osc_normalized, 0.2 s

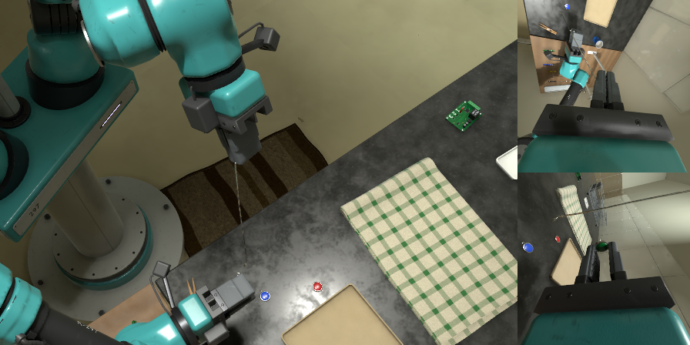R 689 -158 153, 46 89 -1, 1 1 100, 18. L 661 -80 464, 42 -21 -88, 87 -18 46, 1. Camera 869 -393 1080, -25 41 -88, 88 48 -2

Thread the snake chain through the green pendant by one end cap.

[0.000, 0.000, 0.000, 0.000, 0.000, 0.000, 1.00, -0.004, 0.003, 0.202, -0.025, -0.053, 0.013, 0.99]
